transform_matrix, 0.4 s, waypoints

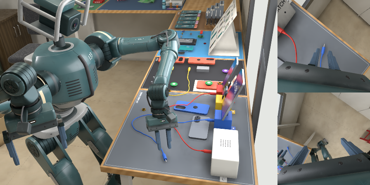R 375 -420 314, 0 -1 -100, -50 -86 1, 110. L 492 0 61, 21 -22 -95, -72 -69 0, 27. Base. Camera 936 -747 818, -50 69 -51, 83 55 -7
right matrix: 0.864 -0.503 0.004 0.375 -0.503 -0.864 -0.010 -0.420 0.009 0.007 -1.000 0.314; gripper: 0.110
left matrix: 0.655 -0.725 0.215 0.492 -0.690 -0.689 -0.221 0.000 0.308 -0.003 -0.951 0.061; gripper: 0.027
base: 0.000 0.000 0.000

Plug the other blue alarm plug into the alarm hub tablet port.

right matrix: 0.864 -0.503 0.004 0.374 -0.503 -0.864 -0.010 -0.420 0.009 0.007 -1.000 0.314
left matrix: 0.656 -0.725 0.211 0.492 -0.690 -0.689 -0.222 0.000 0.306 0.001 -0.952 0.014
